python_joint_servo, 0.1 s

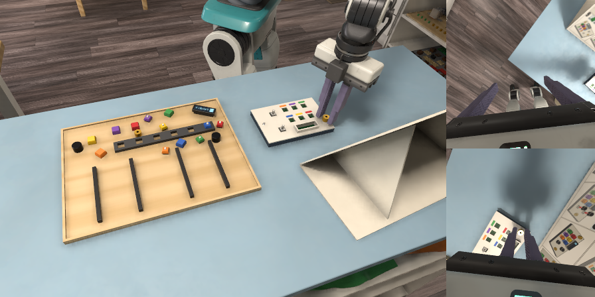R joints 112 -7 136 113 82 43 -162, 350 -426 37, 0 0 -100, 93 -37 0, 21. L joints 99 12 -87 88 99 -95 77, 441 0 234, 0 0 -100, 0 -100 0, 128. Torso joints 390. Base. Camera 342 -1037 552, -25 60 -76, 91 41 3
right.servo_j([1.949, -0.115, 2.381, 1.966, 1.437, 0.742, -2.823])
right.gripper.move(0.021)
left.servo_j([1.725, 0.209, -1.517, 1.539, 1.720, -1.661, 1.342])
left.gripper.move(0.128)
torso.move(0.390)
base.move(0.000, 0.000, 0.000)

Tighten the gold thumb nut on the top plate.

right.servo_j([1.949, -0.114, 2.382, 1.966, 1.438, 0.741, -2.831])
right.gripper.move(0.000)
